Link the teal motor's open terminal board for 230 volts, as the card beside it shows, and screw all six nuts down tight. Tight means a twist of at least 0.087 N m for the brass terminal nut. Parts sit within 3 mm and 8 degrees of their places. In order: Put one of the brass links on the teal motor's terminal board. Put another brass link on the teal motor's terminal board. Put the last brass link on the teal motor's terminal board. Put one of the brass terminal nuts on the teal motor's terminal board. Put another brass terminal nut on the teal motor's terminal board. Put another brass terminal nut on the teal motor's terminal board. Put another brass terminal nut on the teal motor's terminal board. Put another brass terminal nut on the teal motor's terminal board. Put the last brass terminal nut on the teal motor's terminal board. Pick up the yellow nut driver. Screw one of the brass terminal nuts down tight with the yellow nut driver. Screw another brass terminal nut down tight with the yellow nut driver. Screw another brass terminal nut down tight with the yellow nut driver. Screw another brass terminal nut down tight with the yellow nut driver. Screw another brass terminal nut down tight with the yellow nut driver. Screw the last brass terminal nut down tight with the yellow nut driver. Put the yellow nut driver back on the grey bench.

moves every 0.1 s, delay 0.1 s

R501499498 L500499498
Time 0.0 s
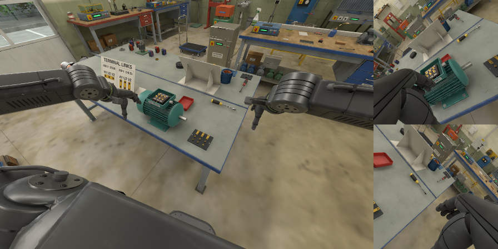C550 R568581328500600500534500594080t513490603i518589604m503589605r489590602l476588586e618531256 L448586345500600500466500406081t513510603i518411604m503410605r489410602l476412586e385530272

R501502498 L500502498
R500509499e500509501 L500508499e500511501
R500518499e500519501 L501518499e500520502
R500527499e500527501 L501526499e500528502
R501531499e500530501 L501531499e500530502
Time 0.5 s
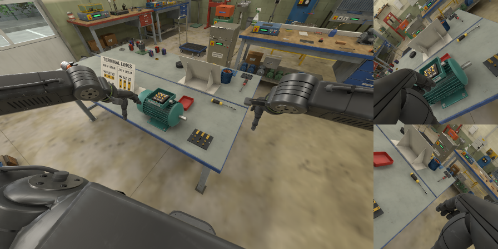C550 R568582328500600500534500594080t513490603i518589604m503589605r489590602l476588586e618531257 L448587345500600500466500406081t513510603i518411604m503410605r489410602l476412586e385531273

R501531499e500530501 L500531498e500530501
R501528498e500528500 L500528498e500529501
R500521498e500525500 L500521498e500527500
R500512498e500517500 Le500520500
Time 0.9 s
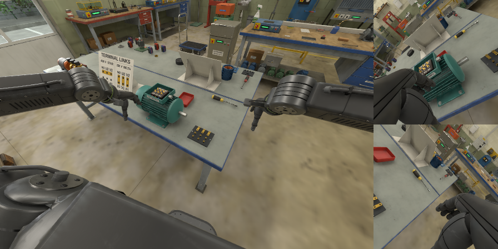C550 R568583328500600500534500594080t513490603i518589604m503589605r489590602l476588586e618533256 L448588345500600500467500406081t513510603i518411604m503410605r489410602l476412586e385532272

Re499508500
hold
hold
hold
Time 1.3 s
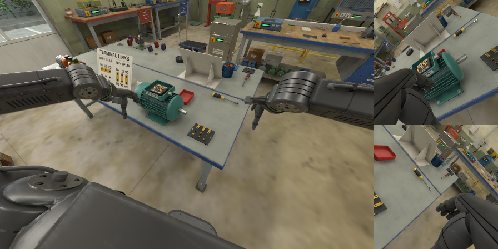C550 R568581328500600500534500594080t513490603i518589604m503589605r489590602l476588586e618531256 L448586345500600500467500406081t513510603i518411604m503410605r489410602l476412586e385530272

hold
B502503499
B505509498
B508517496
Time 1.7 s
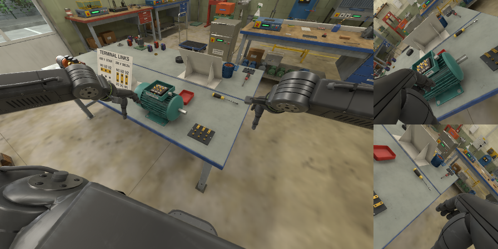C550 R567581328500600500534500594080t513490603i518589604m503589605r489590602l476588586e618531257 L447586345500600500467500406081t513510603i518411604m503410605r489410602l476412586e385531272

B511524494
B515531492
B519538490
B522544489
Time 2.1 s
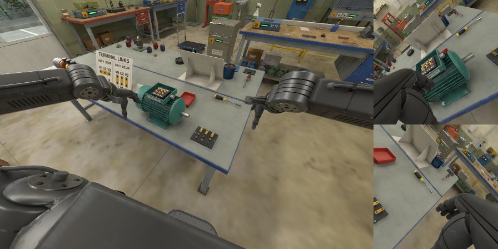C550 R568581328500600500534500594080t513490603i518589604m503589605r489590602l476588586e619531256 L447586346500600500467500406081t513510603i518411604m503410605r489410602l476412586e386531271

L499501500 B525549487
B527553486
B529558485
B530561485
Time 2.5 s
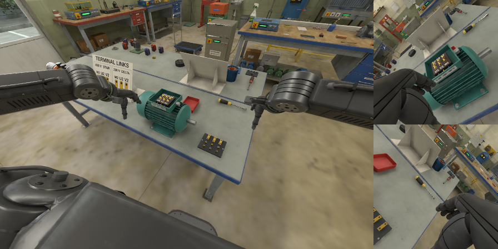C550 R568581328500600500533500594080t513490603i518589604m503589605r489590602l476588586e620531255 L448586345500600500467500406081t513510603i518411604m503410605r489410602l476412586e386531270

B532563484
B533565483
B533566483
B533565483
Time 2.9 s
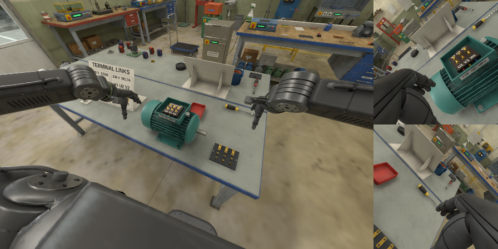C550 R568581328500600500534500594080t513490603i518589604m503589605r489590602l476588586e621531255 L448586345500600500467500406081t513510603i518411604m503410605r489410602l476412586e387531269

B532564484
B531562484
B530560485
B529556485
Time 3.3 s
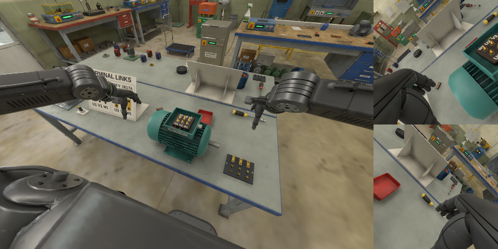C550 R568581328500600500534500594080t513490603i518589604m503589605r489590602l476588586e619531256 L448586345500600500467500406081t513510603i518411604m503410605r489410602l476412586e385531272

B526552486
B523547488
B520541490
B518535491
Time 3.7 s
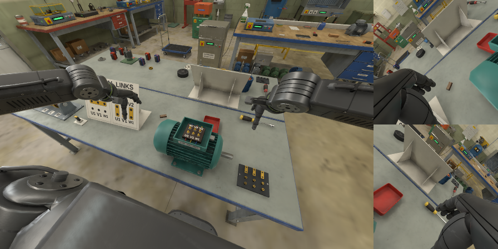C550 R568581327500600500534500594080t513490603i518589604m503589605r489590602l476588586e621531254 L448586345500600500467500406081t513510603i518411604m503410605r489410602l476412586e387531269

B514528493
B511522495
B507514496
B503507498
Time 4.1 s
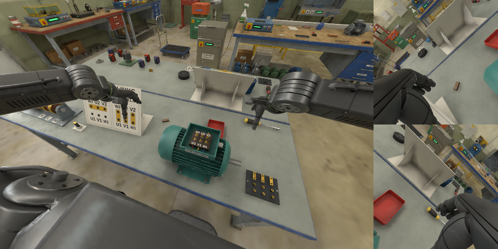C550 R568581327500600500534500594080t513490603i518589604m503589605r489590602l476588586e620531255 L448586345500600500467500406081t513510603i518411604m503410605r489410602l476412586e386531271

hold
hold
hold
hold
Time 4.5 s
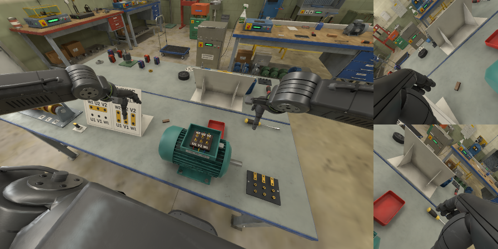C550 R568581328500600500534500594080t513490603i518589604m503589605r489590602l476588586e618531256 L448586345500600500467500406081t513510603i518411604m503410605r489410602l476412586e385531273

hold
hold
hold
hold
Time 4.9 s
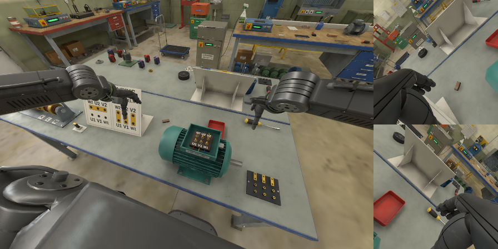C550 R568581328500600500534500594080t513490603i518589604m503589605r489590602l476588586e618531256 L448586345500600500467500406081t513510603i518411604m503410605r489410602l476412586e385531272

hold
hold
hold
hold
Le502494501
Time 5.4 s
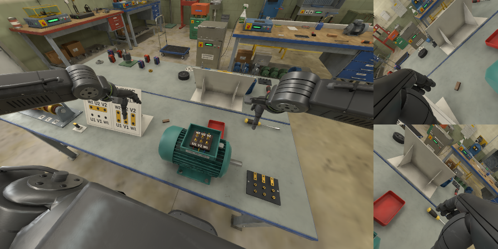C550 R568581328500600500534500594080t513490603i518589604m503589605r489590602l476588586e618531256 L448586345500600500467500406081t513510603i518411604m503410605r489410602l476412586e385531272

Le504489502
L501496499500499500500e504485501
L502486502500497500500e504491504
L503473507500493500500e502500507
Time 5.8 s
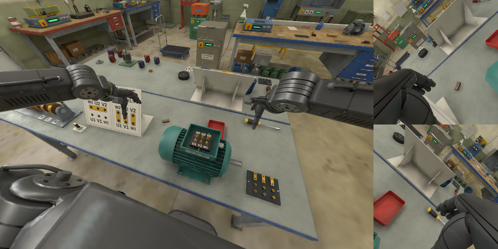C550 R568581328500600500534500594080t513490603i518589604m503589605r489590602l476588586e618531256 L448586345500600500467500406081t513510603i518411604m503410605r489410602l476412586e386527272

L505459511500489500500e502507513
L506452514500487500500e505502517
L505454513500487500500e509489515
L504464509500489500500
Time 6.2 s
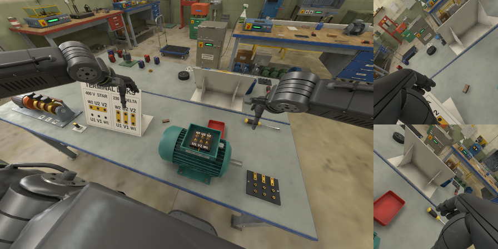C550 R568581328500600500534500594080t513490603i518589604m503589605r489590602l476588586e618531256 L449572350500600499479499402081t513510603i518411604m503410605r489410602l476412586e387527276

L504478504
L502489501501497500500
L501496499
hold
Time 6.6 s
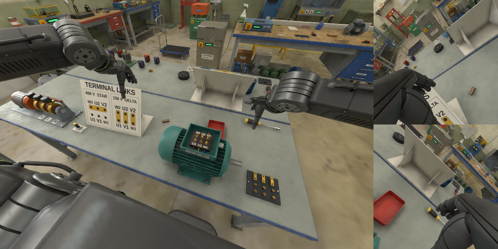C550 R567581328500600500534500594080t513490603i518589604m503589605r489590602l476588586e618531256 L450565352500600499487499401081t513510603i518411604m503410605r489410602l476412586e389522278

hold
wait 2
L501499497
hold
L500499497
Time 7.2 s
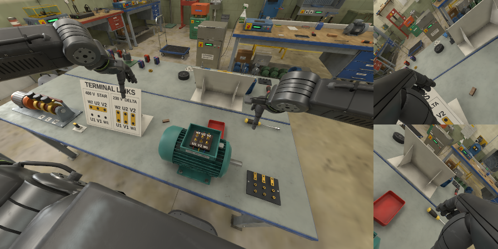C550 R568581328500600500534500594080t513490603i518589604m503589605r489590602l476588586e618531256 L450565352500600500487500401081t513510603i518411604m503410605r489410602l476412586e390522278

hold
L500499498
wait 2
Rm500499500
Ri498500500m500484499r500491501l500498501
Ri496500500m500463488r500464495l502480506
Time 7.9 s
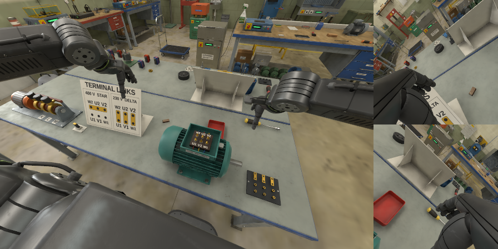C550 R568581328500600500534500594080t513490603i518589604m503589605r489590602l476588586e618531256 L450565351500600500487500401081t513510603i518411604m503410605r489410602l476412586e390522278

Ri496500500m501453468r502446473l505455497
Ri497500500m502464463r502456456l506448473
Rm501484473l503468461
Rm501496488l502489470
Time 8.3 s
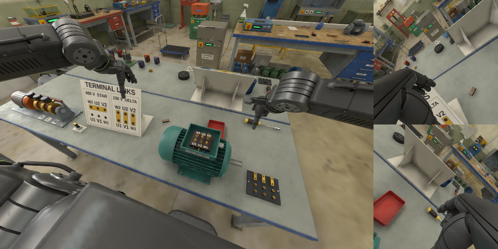C550 R568581328500600500534500594061t513490603i513589604m505538572r491534569l482535574e618531256 L450565351500600500487500401081t513510603i518411604m503410605r489410602l476412586e390522278

Rm500499495l500500486
Rm500500496r500501496l501500495
R503500496500497500500t500506501i500495501m500500497r500501496e503498495
R507501491500493500500t500509500i500490498e507495487
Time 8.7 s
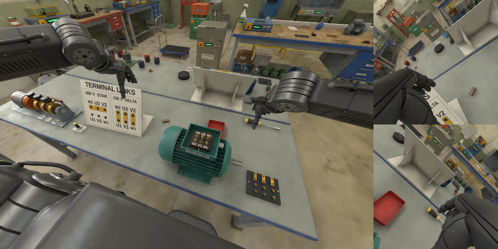C550 R568581328500600500533500594060t513490603i513589604m505536563r491533557l482532551e618531256 L450565351500600500487500401081t513510603i518411604m503410605r489410602l476412586e390522278

R514506484500487500500t500512495i500488494e515497474
R522512476500482500500t500513488i500487487
R527520472500478500500t500511488i500489489
R529527470500477501500t500511491i500490493
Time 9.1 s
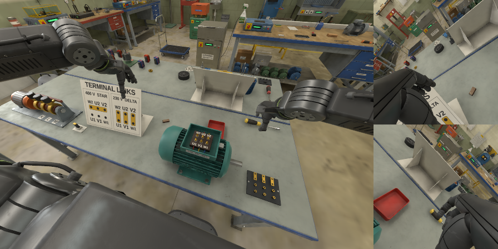C550 R573583322500600500518500598035t513506597i513571596m505537562r491534556l482533550e623530249 L450565351500600500487500401081t513510603i518411604m503410605r489410602l476412586e390522278

R527534471500476501500t501511496i501490498
R525538472500476500500t501509499i501489500
R523541475500477500500t501510499i500495500
R520543477500477500500i501495500
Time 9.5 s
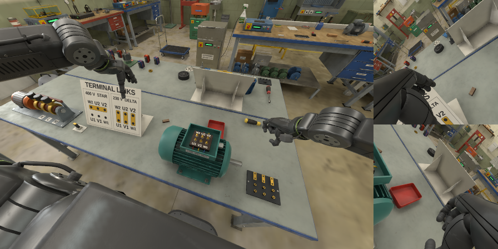C550 R581595313500600500489500599017t514518591i514559592m505536562r491534556l482533550e630539233 L450565352500600500487500401081t513510603i518411604m503410605r489410602l476412586e389522278

R519545479500477500500t500499500i501497499
R517547481500476500500t500503498i502490496m500500498r500500498l500500498
R515548484500477500500t500499500i500498500m501500500r500501500l500501500
R513549486500477500500t500503500m500500501r500500501
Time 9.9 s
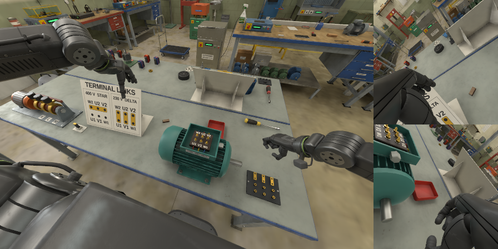C550 R588611306500600500462500593009t514522590i515552590m505536561r491534555l482533549e632546223 L450565352500600500487500401081t513510603i518411604m503410605r489410602l476412586e389522278

R511549488500477500500t501504499i500498500m500500501r500501500l500500501
R509550489501476500500t501511496i502490495m500500498r500500497l500500498
R507551491501476500500t500500501i499502500m500501500r500500499l500499500
R506552492501476500500t500497502i499505502m500500501r500500501
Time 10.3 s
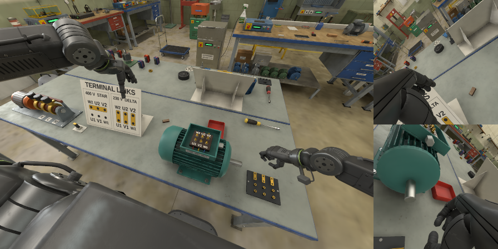C550 R591626303500600500441500581003t515527589i516549589m505536562r491534555l482533550e632551223 L450565352500600500487500401081t513510603i518411604m503410605r489410602l476412586e389522278

R505550494500476500500e494525521
R503546496500476500500r500500501e493525521
R502538497501476500500
R500529498501477500500
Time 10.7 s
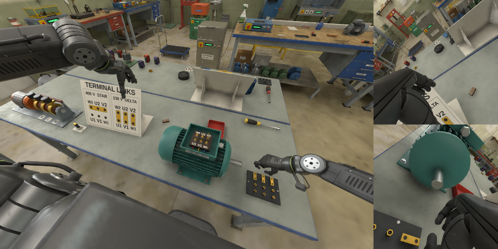C550 R593645301499600499419500559008t515524591i515554591m505536563r492534555l482532550e630559230 L450565352500600500487500401081t513510603i518411604m503410605r489410602l476412586e389522278

R500519499501479500500
R500512499501482499500
R500507499500487499500
hold
